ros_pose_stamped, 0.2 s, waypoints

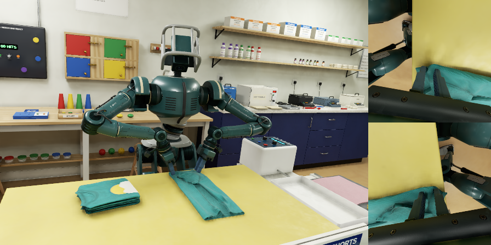R 247 -74 819, -1 37 -93, -100 -1 0, 21. L 250 68 819, 1 -38 -93, 100 -1 2, 18. Base. Camera 1393 -509 1368, -90 37 -23, 37 93 8
right_pose: {position: {x: 0.2475, y: -0.0741, z: 0.8187}, orientation: {x: -0.696, y: 0.692, z: 0.136, w: 0.132}}
right_gripper: {position: 0.0206}
left_pose: {position: {x: 0.2496, y: 0.0677, z: 0.8187}, orientation: {x: 0.698, y: 0.690, z: -0.130, w: 0.141}}
left_gripper: {position: 0.0183}
base: {forward: 0.0000, left: 0.0000, turn_left: 0.000}

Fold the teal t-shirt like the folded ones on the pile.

right_pose: {position: {x: 0.2506, y: -0.0738, z: 0.8167}, orientation: {x: -0.698, y: 0.690, z: 0.136, w: 0.133}}
right_gripper: {position: 0.0105}
left_pose: {position: {x: 0.2528, y: 0.0680, z: 0.8157}, orientation: {x: 0.697, y: 0.692, z: -0.130, w: 0.135}}
left_gripper: {position: 0.0103}
